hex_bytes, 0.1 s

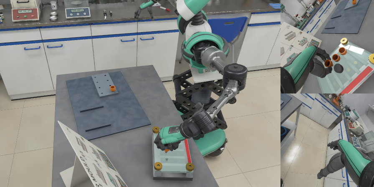R 48 638 1676, 0 100 0, -100 0 2, 96, tips 15 -12 123, 21 106 124, 4 106 125, -13 107 122, -28 104 102. L 126 755 632, -2 100 3, 96 3 -26, 19, tips 15 -29 124, 24 -64 125, 6 -63 125, -10 -41 58, -19 -36 58. Base. Camera 844, 2 61 79, 100 -3 0

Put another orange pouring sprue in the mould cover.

8008008008008008000008008008008008008008008008008008008008008008007FF801824800800800F56800800800800800800800800800800800800800800800800800800
